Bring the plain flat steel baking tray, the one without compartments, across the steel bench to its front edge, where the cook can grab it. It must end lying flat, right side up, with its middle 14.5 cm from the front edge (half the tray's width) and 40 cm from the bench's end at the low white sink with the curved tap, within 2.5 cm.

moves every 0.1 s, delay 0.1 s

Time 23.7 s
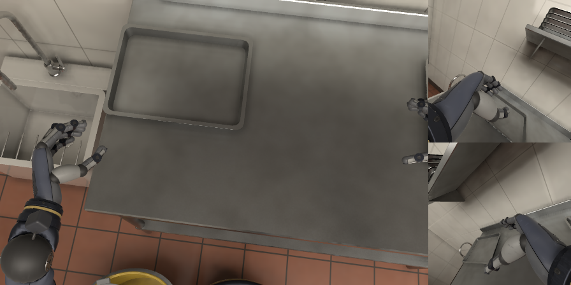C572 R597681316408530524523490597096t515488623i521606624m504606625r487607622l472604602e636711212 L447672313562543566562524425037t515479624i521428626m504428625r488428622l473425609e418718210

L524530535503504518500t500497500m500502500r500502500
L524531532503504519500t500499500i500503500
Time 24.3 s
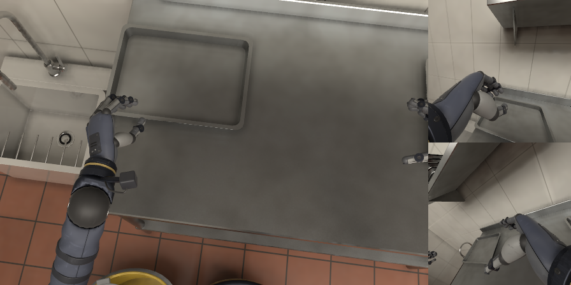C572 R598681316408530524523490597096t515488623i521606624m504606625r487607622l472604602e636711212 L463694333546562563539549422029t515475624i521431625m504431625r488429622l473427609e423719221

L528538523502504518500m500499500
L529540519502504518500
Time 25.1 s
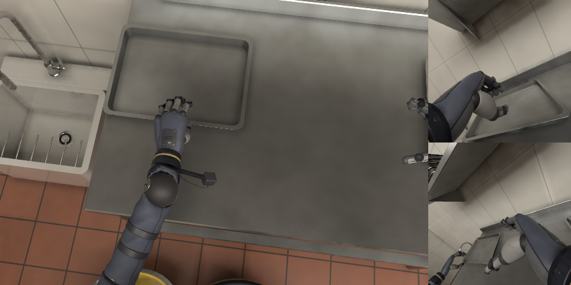C572 R598681316408530524522490597096t515488623i521606624m504606625r487607622l472604602e636711212 L488732344517575564499565424031t515476624i521430625m504430625r488429622l473427609e443729225

L528541502502503512500e529509498
L522531506501502507500
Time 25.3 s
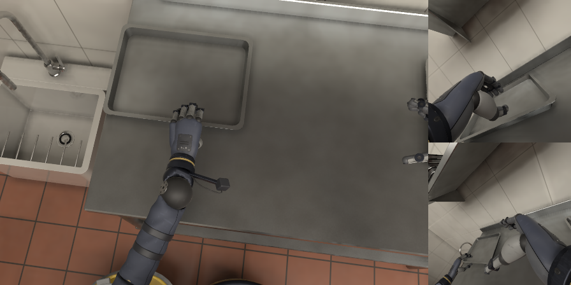C572 R598681316408530524522490597096t515488623i521606624m504606625r487607622l472604602e636711212 L494741344511575565491566425031t515476624i521430625m504430625r488429622l473427609e449731224

L515520508
L507509505
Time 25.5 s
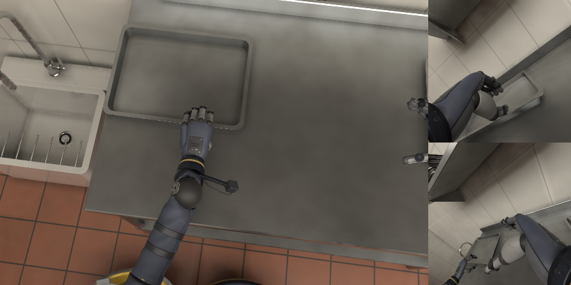C572 R598681316408530524523490597096t515488623i521606624m504606625r487607622l472604602e636711212 L498746346510576565489565425031t515476624i521430625m504430625r488429622l473427609e454732225

L502502501500500500500
L499500500
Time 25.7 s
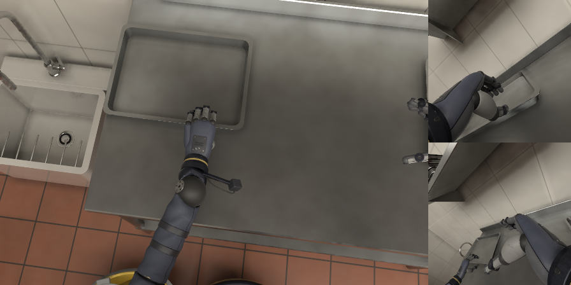C572 R598681316408530524522490597096t515488623i521606624m504606625r487607622l472604602e636711212 L498747347510576565489565425031t515476624i521430625m504430625r488429622l473427609e455732225

hold
L499501501
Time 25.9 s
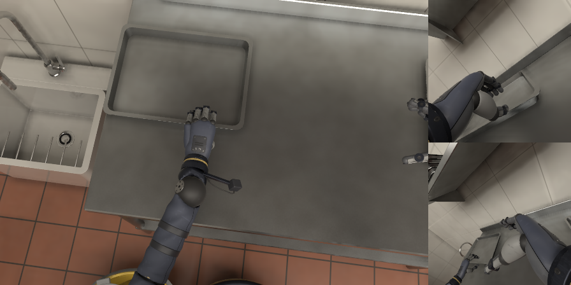C572 R597681316408530524522490597096t515488623i521606624m504606625r487607622l472604602e636711212 L498747347510576565489565425031t515476624i521430625m504430625r488429622l473427609e455732225

L499507502
L499513504500499500500
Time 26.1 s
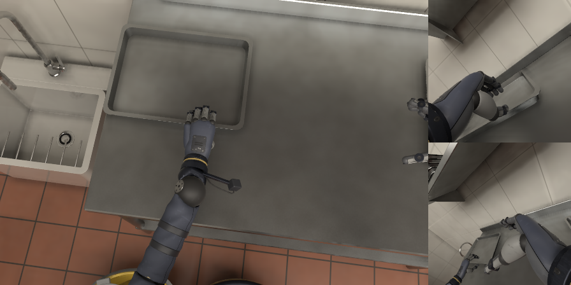C572 R598681316408530524522490597096t515488623i521606624m504606625r487607622l472604602e636711212 L498748347510576565489565425031t515476624i521430625m504430625r488429622l473427609e456732225

L500519506
L500521508t500496500i500504500m500504500r500504500l500504500
